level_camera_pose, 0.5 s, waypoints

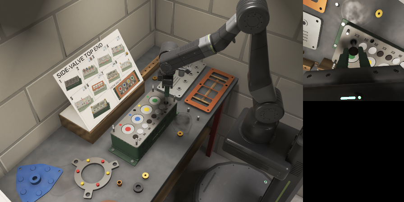R 76 966 1006, 0 100 0, -7 0 -100, 22. Base. Camera 1149, 0 71 70, 100 0 0
R519741502500600500493500400022 B500500500

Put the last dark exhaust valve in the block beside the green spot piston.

R519754502500600500494500400000
